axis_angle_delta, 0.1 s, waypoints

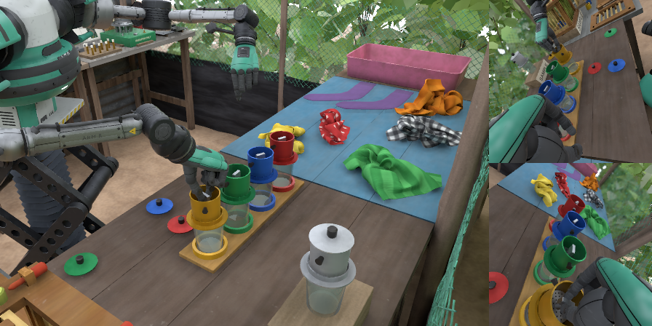R 469 -224 161, -2 -1 -100, 72 69 -2, 0, tips 14 38 124, 16 55 125, 6 45 63, -10 42 56, -22 42 51. L 507 196 221, 0 0 -100, 0 100 0, 5, tips 15 -32 124, 15 -61 125, 6 -44 74, -10 -40 66, -21 -39 60. Base. Camera 610 -924 649, -7 86 -51, 100 7 -1

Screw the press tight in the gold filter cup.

right position: 0.0 0.1 -0.2; rotation: -0.01 -0.02 -1.00 14.9; thumb: 0.2 1.2 -0.4; index: 0.2 -1.2 -0.5; middle: 0.0 0.0 0.0; ring: 0.1 -0.1 0.1; little: 0.1 -0.1 0.0
left position: 0.1 0.0 0.0; rotation: 0.29 0.08 -0.95 0.3; gripper: 0.5; thumb: 0.0 0.0 0.0; index: 0.0 -0.1 0.0; middle: 0.0 0.0 0.0; ring: 0.0 0.0 0.0; little: 0.0 0.0 0.0
base: 0.1 0.0 0.0
